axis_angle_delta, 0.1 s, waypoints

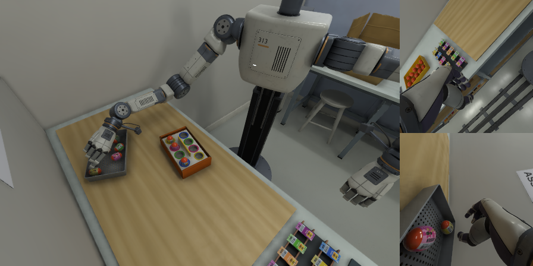R 737 -433 86, 70 -30 -65, 62 70 34, 26, tips 15 18 124, 15 75 126, 6 44 74, -10 40 66, -21 39 59. L 392 399 138, -27 16 -95, -82 48 31, 18, tips 15 -30 124, 21 -63 126, 4 -63 125, -13 -64 122, -28 -66 109. Base. Camera 897 130 688, -61 -35 -71, -52 86 2

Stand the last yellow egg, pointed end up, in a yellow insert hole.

right position: 0.3 -0.3 0.0; rotation: -0.35 -0.20 -0.91 0.4; gripper: 2.6; thumb: 0.0 0.0 0.0; index: 0.0 0.0 0.0; middle: 0.0 0.0 0.0; ring: 0.0 0.0 -0.1; little: 0.0 0.0 0.0
left position: 0.0 0.0 0.0; rotation: -0.13 -0.55 0.82 0.4; gripper: 1.8; thumb: 0.0 0.0 0.0; index: 0.0 0.0 0.0; middle: 0.0 0.1 0.0; ring: 0.0 0.0 0.0; little: 0.0 0.0 0.0
base: 0.0 -0.1 0.0
